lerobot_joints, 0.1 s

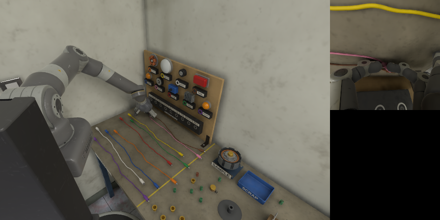R joints -8 86 -46 82 -63 -35 51, 704 -288 9, 38 -21 -90, 67 73 11, 10, tips 0 -19 156, 30 114 165, 0 14 157, -30 109 169. Torso joints 934. Base. Camera -367 -329 798, 82 -6 -58, -7 -100 0
{"j1.pos": -8.0, "j2.pos": 86.1, "j3.pos": -45.8, "j4.pos": 81.5, "j5.pos": -63.0, "j6.pos": -35.1, "j7.pos": 51.2, "grip.pos": 7, "thumb_x.pos": 0.0, "thumb_y.pos": -19.5, "thumb_z.pos": 156.1, "index_x.pos": 30.3, "index_y.pos": 114.4, "index_z.pos": 165.3, "middle_x.pos": 0.0, "middle_y.pos": 13.9, "middle_z.pos": 157.1, "ring_x.pos": -30.3, "ring_y.pos": 109.4, "ring_z.pos": 168.6, "t1.pos": 933.5, "forward.pos": 0.0, "left.pos": 0.0, "turn_left.pos": 0.0}

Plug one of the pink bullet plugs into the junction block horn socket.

{"j1.pos": -8.0, "j2.pos": 86.4, "j3.pos": -45.8, "j4.pos": 81.2, "j5.pos": -63.3, "j6.pos": -34.9, "j7.pos": 51.5, "grip.pos": 5, "thumb_x.pos": 0.0, "thumb_y.pos": -18.2, "thumb_z.pos": 156.8, "index_x.pos": 30.3, "index_y.pos": 112.1, "index_z.pos": 166.7, "middle_x.pos": 0.0, "middle_y.pos": 13.4, "middle_z.pos": 158.1, "ring_x.pos": -30.3, "ring_y.pos": 110.3, "ring_z.pos": 167.6, "t1.pos": 933.3, "forward.pos": 0.1, "left.pos": 0.0, "turn_left.pos": 0.0}
